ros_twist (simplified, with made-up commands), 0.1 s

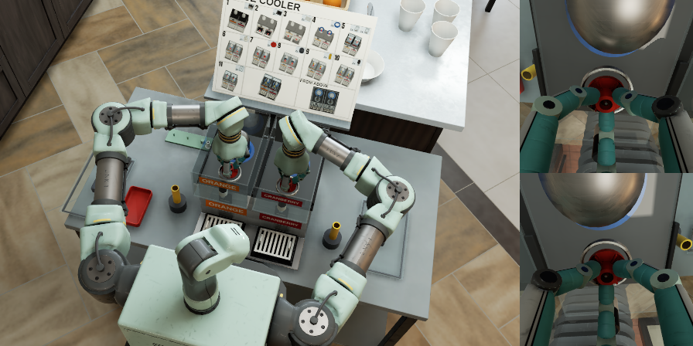R 509 -85 246, 0 0 -100, -57 -82 0, 17, tips 0 -15 147, 14 8 147, -15 9 147. L 509 86 245, 0 0 -100, 57 -82 0, 16, tips 0 16 147, 14 -8 146, -15 -8 146. Base. Camera -300 -156 1512, 54 10 -84, 25 -97 4

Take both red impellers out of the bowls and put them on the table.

right_twist: {linear: {x: 0.000, y: 0.001, z: 0.073}, angular: {x: 0.00, y: 0.00, z: 0.00}}
right_gripper: {position: 0.002}
right_thumb: {thumb_x: 0.000, thumb_y: 0.000, thumb_z: 0.000}
right_index: {index_x: 0.000, index_y: 0.000, index_z: 0.000}
right_middle: {middle_x: 0.000, middle_y: 0.000, middle_z: 0.000}
left_twist: {linear: {x: -0.009, y: 0.001, z: 0.077}, angular: {x: 0.00, y: 0.00, z: 0.00}}
left_gripper: {position: 0.001}
left_thumb: {thumb_x: 0.000, thumb_y: 0.000, thumb_z: 0.000}
left_index: {index_x: 0.000, index_y: 0.000, index_z: 0.000}
left_middle: {middle_x: 0.000, middle_y: 0.000, middle_z: 0.000}
cmd_vel: {linear: {x: 0.000, y: 0.000}, angular: {z: 0.00}}
